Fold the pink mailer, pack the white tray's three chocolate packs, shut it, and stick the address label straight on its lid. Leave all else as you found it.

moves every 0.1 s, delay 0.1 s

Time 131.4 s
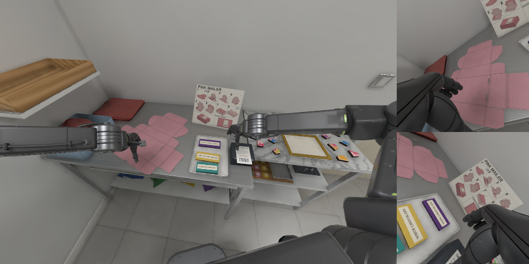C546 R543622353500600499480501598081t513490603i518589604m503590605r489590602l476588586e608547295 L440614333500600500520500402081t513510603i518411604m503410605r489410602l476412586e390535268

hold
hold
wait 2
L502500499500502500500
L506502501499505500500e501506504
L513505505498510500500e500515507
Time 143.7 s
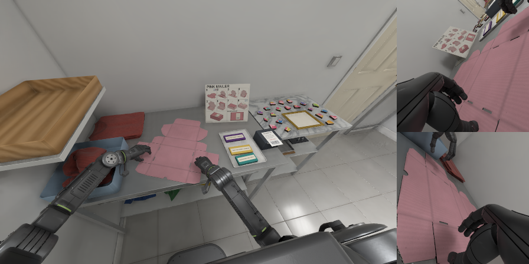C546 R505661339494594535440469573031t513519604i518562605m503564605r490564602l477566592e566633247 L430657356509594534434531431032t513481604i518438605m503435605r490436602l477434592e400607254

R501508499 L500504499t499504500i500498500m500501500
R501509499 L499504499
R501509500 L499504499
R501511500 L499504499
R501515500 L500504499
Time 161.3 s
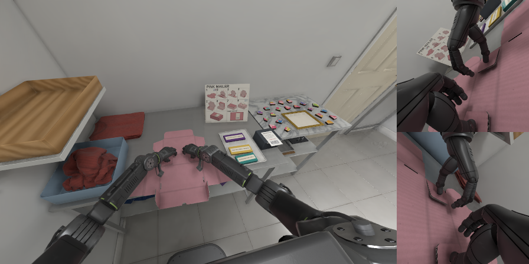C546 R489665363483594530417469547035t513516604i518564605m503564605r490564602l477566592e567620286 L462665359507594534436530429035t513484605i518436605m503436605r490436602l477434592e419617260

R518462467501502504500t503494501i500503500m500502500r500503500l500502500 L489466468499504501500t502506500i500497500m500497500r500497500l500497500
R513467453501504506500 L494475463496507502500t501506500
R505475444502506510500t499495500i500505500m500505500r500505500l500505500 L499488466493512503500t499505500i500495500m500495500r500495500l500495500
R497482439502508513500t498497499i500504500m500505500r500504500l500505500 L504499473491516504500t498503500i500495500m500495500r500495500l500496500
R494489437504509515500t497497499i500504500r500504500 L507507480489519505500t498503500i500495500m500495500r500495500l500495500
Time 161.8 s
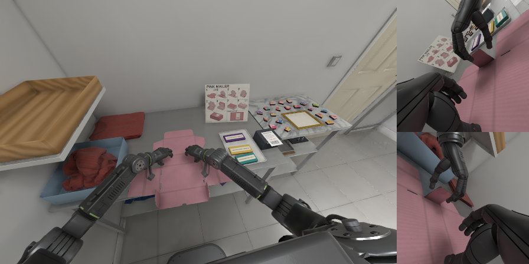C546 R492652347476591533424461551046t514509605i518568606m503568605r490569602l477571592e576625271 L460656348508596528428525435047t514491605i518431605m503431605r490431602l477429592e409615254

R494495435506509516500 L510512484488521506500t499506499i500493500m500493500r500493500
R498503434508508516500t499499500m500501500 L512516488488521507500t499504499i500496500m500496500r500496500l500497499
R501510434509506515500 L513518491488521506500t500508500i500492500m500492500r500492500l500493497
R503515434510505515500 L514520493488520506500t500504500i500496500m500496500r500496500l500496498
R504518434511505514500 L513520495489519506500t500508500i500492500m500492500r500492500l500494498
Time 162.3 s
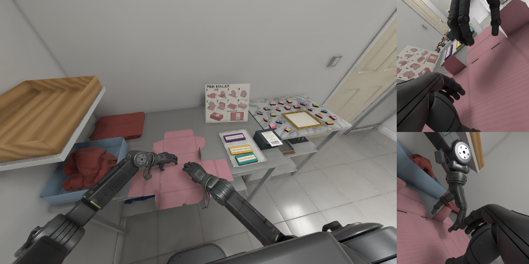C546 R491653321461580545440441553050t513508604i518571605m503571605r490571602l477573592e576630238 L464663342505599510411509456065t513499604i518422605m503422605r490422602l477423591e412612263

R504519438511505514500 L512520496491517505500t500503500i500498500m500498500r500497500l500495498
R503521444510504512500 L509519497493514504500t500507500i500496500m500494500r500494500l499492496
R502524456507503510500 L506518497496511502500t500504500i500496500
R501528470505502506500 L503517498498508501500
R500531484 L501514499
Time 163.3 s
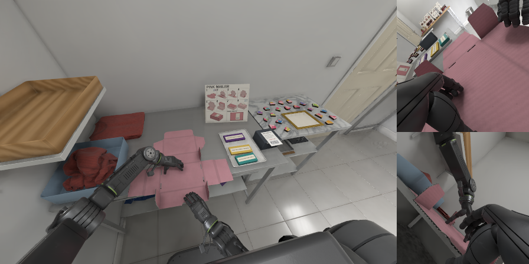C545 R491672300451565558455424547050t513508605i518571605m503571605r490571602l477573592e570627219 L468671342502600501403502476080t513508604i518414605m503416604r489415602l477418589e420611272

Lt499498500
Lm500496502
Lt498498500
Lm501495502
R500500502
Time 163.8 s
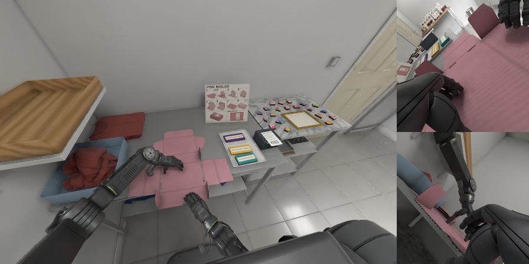C545 R491672301451565558455424547050t513508605i518571605m503571605r490571602l477573592e570627219 L468671342502600501403502476080t513508604i518414605m503416605r489415602l477417588e420611272

R500501503 Lt498498501m501495502
hold
Lt498497500
Lm501494502
Ll500498499
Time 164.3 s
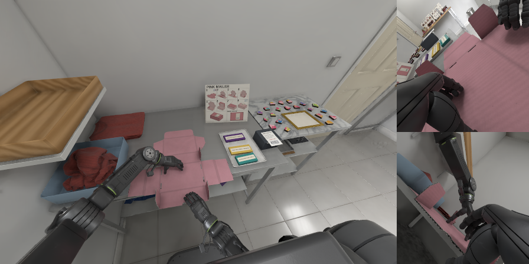C545 R491672301451565558455424547050t513508605i518571605m503571605r490571602l477573592e570627219 L468671342503600502403503476080t513507604i518414605m503415606r489415602l477417588e420611272

Lt498497500m501494501
R501500503 L501511499498501503500t498496500
R501500512
R500500523i500501500m500501500r500501500l500501500
R500492524499500499500 Lt498496501
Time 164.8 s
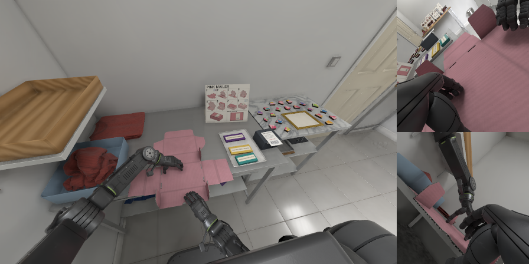C545 R491672304451565558455424547050t513508605i518571606m503571605r490571602l477573592e570628222 L467671343502600501403503476079t513506604i518414605m503414606r489415602l477415588e420611272

R500483519497500497500t500499500i500501500l500501500 Lm501495500
R501477512494498495500m500501500r500501500
R500476511492496493500t499499500i500502500m500502500r500502500l500501500
R499479513489492491500
R497481515487489489500t497501500i500502500m500502500r500502500l500502499
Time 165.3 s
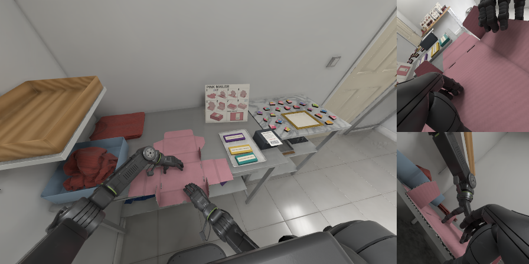C545 R491665309454573551448432551058t515502604i518573606m503573605r489573602l476575592e574628226 L467671343502600501403502476080t513506604i518414605m503413605r489415602l477415588e420611272

R497483516485487488500t497503500
R497486517484487487500t496503501i500503500m500503500r500503500l500503499 L501510498t498497500
R497490517483489486500l500504499 Lm502497501
R497493518483490485500t495503501i500503500m500503500r500503500l500505498 Lm502498501
R497495518483491485500t495503500i500502500m500502500r500502500
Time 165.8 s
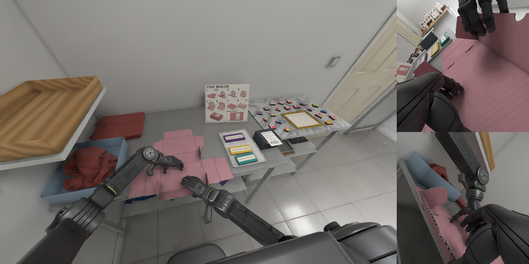C545 R489660314463589526429455554065t515499605i518576606m503576605r489577602l477577591e583628248 L467671342501600501403502476080t513505604i518414605m502412605r489415602l477415588e420611272

R497497518483491485500t495502500i500504500m500504500r500504500l500504498 Lm503499501
R497500518482492484500t494501500m500504500r500504500e490494552 Lm503500501
R497503517482493484500i500503500e484494548
R497506516482495483500t493497500i500504500m500505500r500505500l499505498 Lm504501501
R497508515482496483500t493499500i500502500m500502500r500502500l499505498 Lm504501502
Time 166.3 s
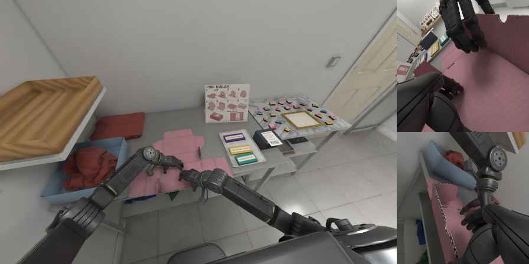C545 R488661319482598500418485554073t514496604i518582606m503581605r489582602l477579590e579626268 L467671342501600501403501476080t513505604i518414605m502412605r489415602l477415588e420611272

R498510515483497483500t494495499i500506499m500506500r500506500l499508496 Lm504502502
R497511514483497484500t495499499i500503500m500503500r500503500l500504498
R499512510486497486500t496498499i500505499m500505500r500505500l500504498 Lt497497500m504503502
R501513506489498490500
R503515501494499494500t499502500 Lm504504502
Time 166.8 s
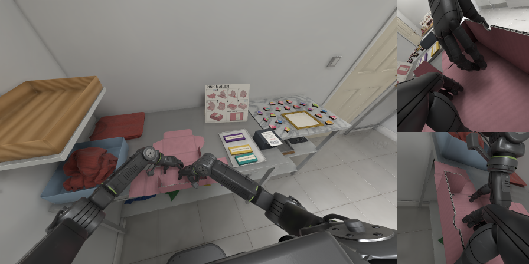C545 R488665322503598479416514552081t510488603i518588605m503588605r489589602l476586587e569624281 L468671342502600501403502475080t514505604i518414605m503412605r489415602l477415588e420611272

R504517498
R505517496t499502501
R506518495t499503501 Lm504505502
R505514497
Rt500503501 L501509497t496497500r500499500
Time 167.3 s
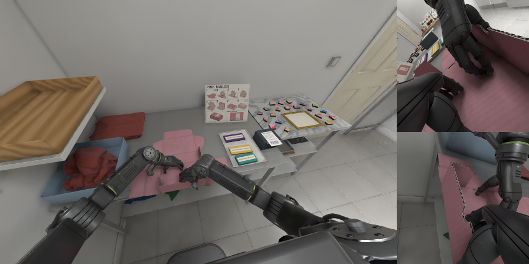C545 R489669322504598478416515552081t510490603i518588604m503590604r489589602l476587586e570624280 L467671343501600501403502475080t513505604i518414605m503412605r489415602l477415588e420611272

Rt501502500 L501502498t496500499i500498499m505503502r500496500l500497499
Rt501502500m500498502 L500492498t498496502i500502500m503505501r500501500l500502501
Rt501502500r500499500 L500483498502501502500t500496502m501502501r500504500
Rt500502500m499498503r500499500 L500475498507501502500t502492502i500504501m498502500
Rt500503500m499497503 L499472499511502502500t502487501i500506502m498501500
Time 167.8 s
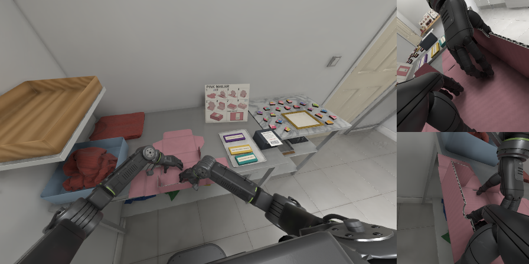C545 R490669321503598480416514552081t513492603i518588604m504590604r490589602l476587586e570624278 L467667341500600503403501476073t511501606i518416605m504415606r489416602l477417588e417610270

Rt499503501 L498473499512502501500t501503499i500502500m499500499l500499500e479495490
L494475502513502501500t501503498i500503499m500505499r500504500l500502501
Rm498497503 L489476506514501501500t500503499i500501499m500509500l500503501
L483478509515502501500i500503499m500505500r500504500l500504502
Rm498496504 L479479512516502501500t500495500i500506500m500506500r500506500l500505502
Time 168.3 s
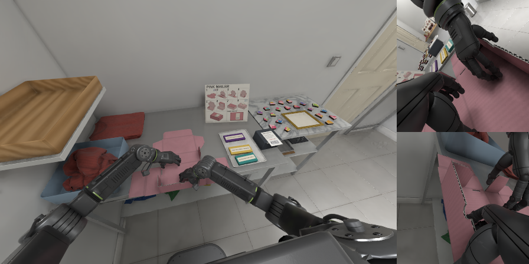C545 R490669321503598480415513552081t513495604i518588604m504590604r490589602l476587586e570624278 L464656343498597522402503479064t513499605i518421605m504422606r490421602l477421590e409608266

L477482513516502501500t500490500i500511500m500509500r500510500l500509501
Rt499500499 L478484513515502501500t500490500i500512500m500512500r500511500l500511501
L480490511513501501500t500491500i500505500m500505500r500506500l500505500
L483494509512501501500t500498500i500504500m500505500r500505500l500503500
L485499507510501501500t500497500
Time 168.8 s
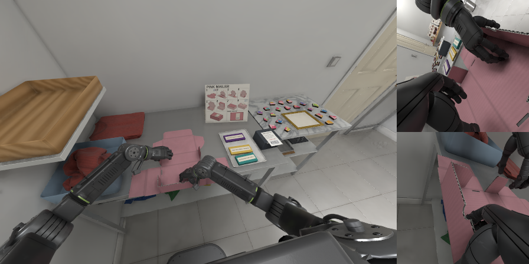C545 R490669321502598480415513552081t513495603i518588604m504589606r490589602l476587586e571624278 L456650349498591542402506482042t513487605i518433605m504433605r490432603l477432592e404607262

Rm498497502 L487502506509501501500t500495499i500505499m500503499
L487503505508501501500t500499500i500501500m500501500
L487504505507500501500
L488504505507500501500
Rm497497502 L489504505507501501500t500498500i500502500m500502500r500503500l500502500
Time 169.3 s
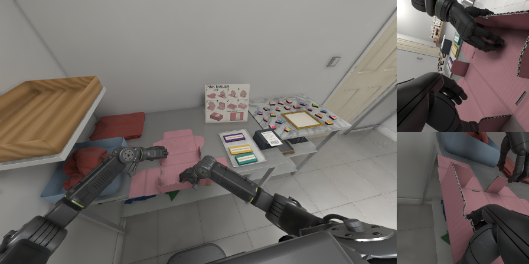C545 R490669321502598480415513552081t513494603i518588604m504589606r490589602l476587586e571624278 L451651351498585552402507484038t513486605i518436605m504435605r490434603l477433592e402607259

L492507506506501501500t500492500i500508500m500508500r500508500l500507500
L495511508t500496500i500504500m500504500r500506500
R503511498 L498514509t501488498i500506499m500503499r500506500l500506500
L499516510t500497500i500503500m500503500l500502500
L499516510t500496500i500504500m500505500r500504500l500504500
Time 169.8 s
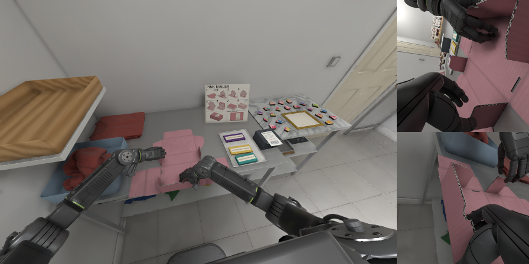C545 R490669321502598480415513552081t513494603i518588604m503589605r490589602l476587586e571624278 L448655354498583556401507485021t513476604i518443605m504441605r490443603l477441592e404609259

L499516510i500503500
L499515510t500494498i500503499m500501499
Rm498496501 L499514509t501483494i500509497m500504498
L499511507t500499500i500499500m500501500
Lt500494499i500502500m500503500
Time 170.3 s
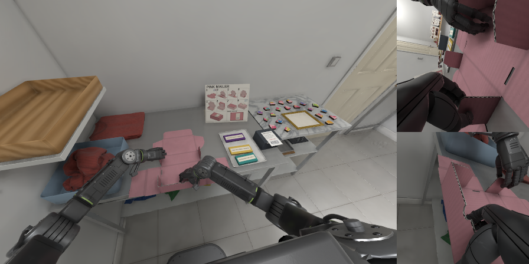C545 R490669321503598480415513552081t513494603i518588604m503589604r490589602l476587586e571624278 L448661358498583556401507485005t513466601i518450603m504447604r490445603l477444592e408610262

Rt500500501 Lt501490496i500505499m500504499
Rt500500501m498496503 Lt501488496r500506500l500506500
Rt500501500 Lt502485493i499509497m500505498r500507500
Rm498495503 L501499499t502483491i499511495m500506498l500505500
L501495494501500501500r500506498
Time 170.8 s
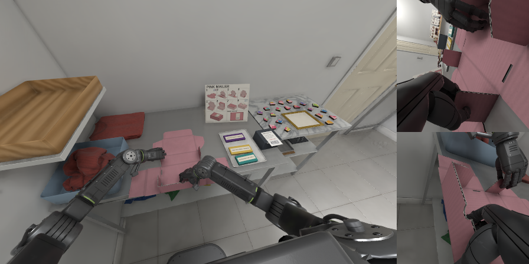C545 R490669321503598480415513551081t513494603i518588604m503589604r490589602l476587586e571624278 L447661358497583556401507485000t513462601i517452603m504450603r489449603l477449592e409610263

L503491486503500503500t503483491i500511496m500506498r501506497l500502500
Rm498495503 L504489479504500504500t503482491i500512496l500502500
Rt499500500 L506490473505501504500t503481490r501504499l500502500
L506494471505501504500t503479489i499512495m500506499r500502500l500502500
R503511498496500496500 L507498470505501504500t503478488i499513494l500502500
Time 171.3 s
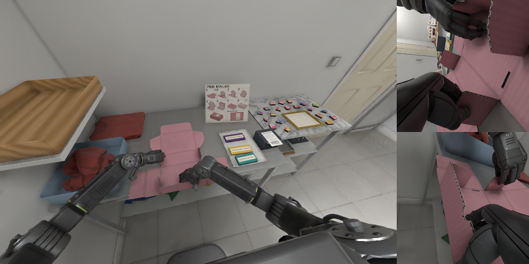C545 R490669321502598480415513551081t514494603i518588604m505587605r490589602l476587586e571624278 L448658351493579561401503486000t513463602i517453604m503452604r490452602l477452592e403611255

R503511499 L507503470505501504500m501506498r500502499l500502500
Rm496498503 L507508471504501504500t504478488i500515494m501507497l500502500
Rm495498503 L506513473504502504500
Rm495499503 L506518475504501504500
L505522482504501504500
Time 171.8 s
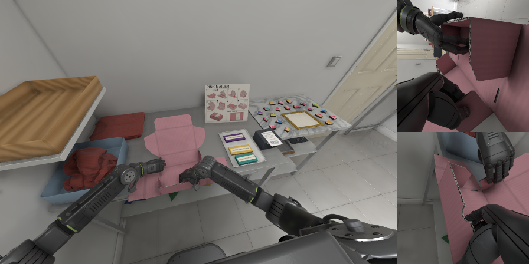C545 R489669321502598479415513551081t513494603i518588604m505587606r490589602l476587586e571624279 L450660341490574567401498487000t512462601i518452605m504453604r490453602l476455592e399612246

Rt499501500m494499502 L503524490504501504500i499517492
L502520497r500502499l501502499
Rm495499501 L500516501
Lt505481490i502519491
hold
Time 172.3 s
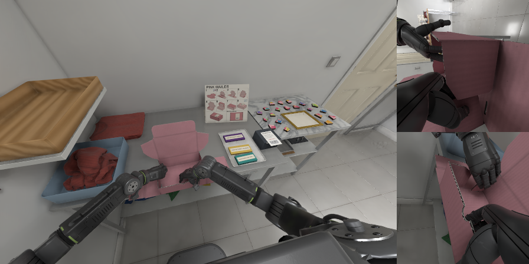C545 R489669322502598480415513551081t513494603i518588604m503589605r490589602l476587586e570624280 L452665339489570571401496488000t512460601i514451605m503453604r490454601l477456591e400614244

hold
Rm495497502 Ll499500500
Lt504483491i501518492
L496510504t503485493i501516493
L496514505t503487494i502517493m500506498r500500501l501501500
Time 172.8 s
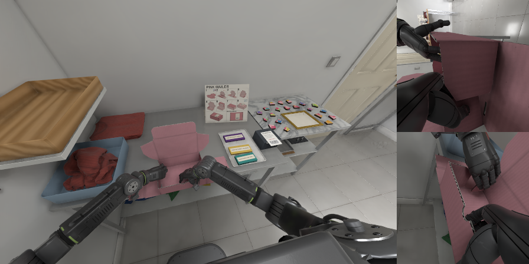C545 R489669321502598480415513551081t513494603i518588604m503589605r490589602l476587586e570624280 L452665338489570571401496488000t513460601i513451605m503452604r490454601l476456591e400614244

L496517505t503488495
L496519505t503489495m500505498r500501500
L499517506499498501500t501490496r500502499
Rm497495502 L503515505499496501500t500490496i502516493l500499500
L506513505499495501500t500489495i502512496r500501500
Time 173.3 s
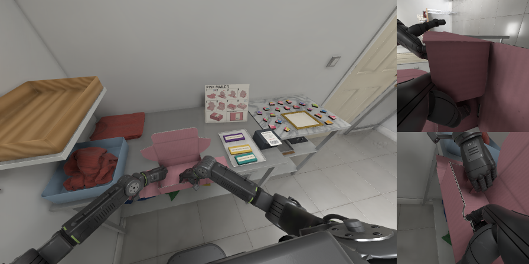C545 R489669321502598480415513551081t513494603i518588604m503590605r490589602l476587586e570624280 L452668339488570570401496487000t515461601i516451605m503453604r490455601l477456591e402616244

L507513504499494501500
R503501501498500498500 L506512503499495501500
R504487501499499501500
R506473500502497505500t500498501 Lr500501500
R508462499504496509500t500496501m500498500 L501510501
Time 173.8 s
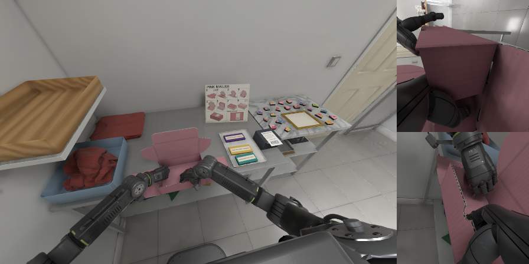C545 R490665321501598480414511550081t512494603i518588604m500586607r489589602l476587586e573624278 L454669338483570569402496481000t513462602i517450606m503454604r490456601l477455591e406619241

R515461494506494513500m501502498
R523463492507492516500m502503498
R531471489508492518500m502503499
R538478488509493519500
R544488486509496521500
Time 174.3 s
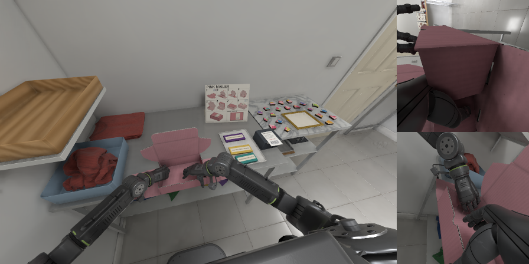C545 R499651317481598490410487541081t512491604i518588604m503589605r490589602l476587586e589619273 L454669339483571569402495481000t513462602i517450606m503455604r490457601l477455591e406619242

R548497485510498522500
R551504484510500523500e557462459
R552507485510501522500e547464458
R552513487510504520500
R550518490510506519500i500499500m500499500
